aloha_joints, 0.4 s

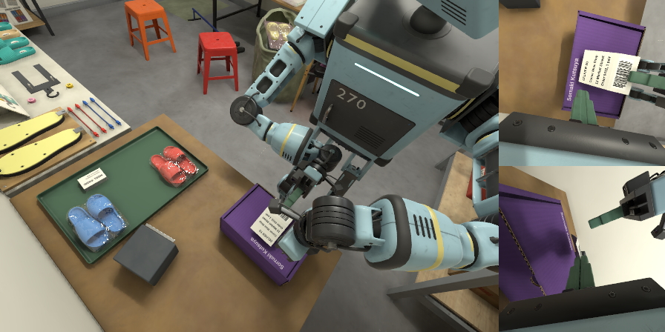R joints 67 15 -96 114 -33 -103 -1, 449 -6 923, 98 -3 -21, 21 1 98, 0. L joints 104 20 -89 80 91 -78 -34, 545 45 946, 0 -20 -98, -100 5 -1, 0. Torso joints 461. Base. Camera 776 39 1498, -50 -30 -81, -64 75 12
[1.810, 0.347, -1.561, 1.391, 1.584, -1.354, -0.585, 0.00, 1.170, 0.253, -1.680, 1.996, -0.574, -1.799, -0.014, 0.00, 0.461, 0.000, 0.000, 0.000]

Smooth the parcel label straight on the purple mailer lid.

[1.745, 0.238, -1.586, 1.328, 1.518, -1.296, -0.505, 0.00, 1.126, 0.260, -1.718, 1.942, -0.622, -1.752, 0.038, 0.00, 0.461, 0.000, 0.000, 0.000]
